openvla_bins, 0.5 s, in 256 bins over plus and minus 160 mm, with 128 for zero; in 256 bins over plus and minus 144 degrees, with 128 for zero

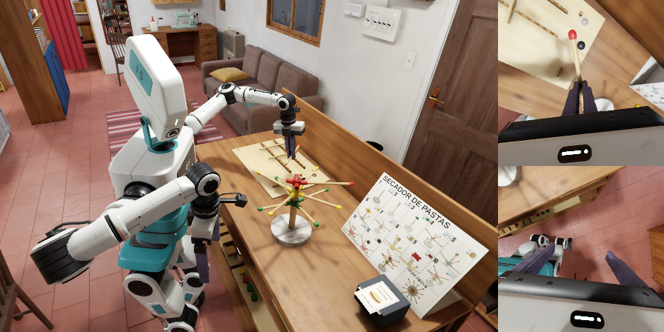R -104 243 816, -1 83 56, -11 56 -82, 128. L 194 -44 1386, 15 86 49, 88 11 -45, 9. Base. Camera 949, 1 -83 -56

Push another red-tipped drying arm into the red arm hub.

128 128 128 128 128 128 255 126 135 27 125 117 117 0 128 128 128
